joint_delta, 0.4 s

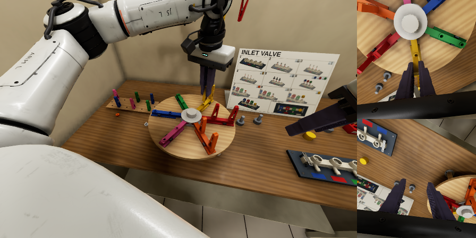R joints 135 43 -106 118 108 -77 37, 433 -138 234, 36 10 -93, -55 83 -12, 50. L joints 109 29 -92 83 -81 91 -138, 544 131 184, 17 -4 -98, 22 98 0, 11. Torso joints 323. Base. Head 28 46. Camera 141 38 444, 61 33 -72, 47 -88 0

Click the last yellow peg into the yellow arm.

L496507498512496495507489 B500500500
